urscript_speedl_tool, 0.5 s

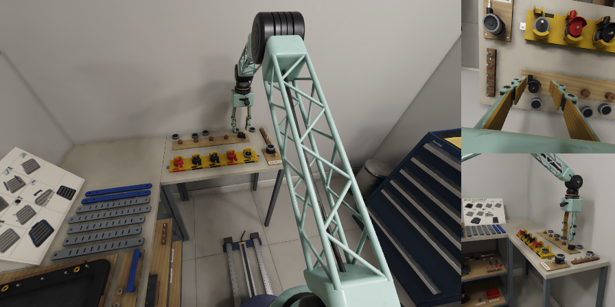R 66 667 977, 0 100 -2, -99 -1 -17, 67. Base. Camera 780, 0 68 74, 100 0 0

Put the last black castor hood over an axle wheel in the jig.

speedl(in_tool([-0.037, -0.017, 0.103, 0.00, 0.00, 0.00]), a=5)
rq_move(158)
set_base([0.000, 0.000, 0.000])
